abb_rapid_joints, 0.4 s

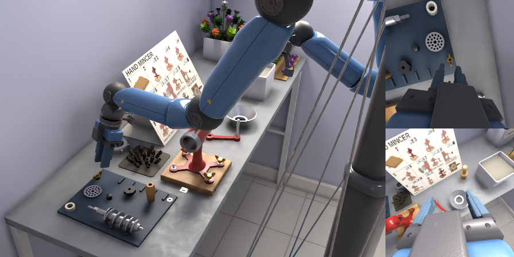R joints -18 -25 143 -13 -73 16, 414 -160 281, 73 0 -68, 0 -100 0, 78. L joints 11 22 65 -18 -82 74, 561 375 68, 3 31 -95, 99 -12 -1, 27. Torso joints 845. Base. Camera -384 931 901, 58 -59 -55, -71 -71 1
T_ROB_R: MoveAbsJ [-17.9,-24.8,143.4,-13.4,-73.2,16.3], vmax, fine, tool0;
T_ROB_R: g_MoveTo 77.7;
T_ROB_L: MoveAbsJ [10.6,21.5,65.3,-17.8,-81.9,74.3], vmax, fine, tool0;
T_ROB_L: g_MoveTo 26.8;
Set_torso [844.6];
Set_base [0.0,0.0,0.0];

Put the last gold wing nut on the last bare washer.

T_ROB_L: MoveAbsJ [10.8,24.1,60.5,-21.9,-81.2,82.4], vmax, fine, tool0;
Set_base [-0.1,0.0,0.0];
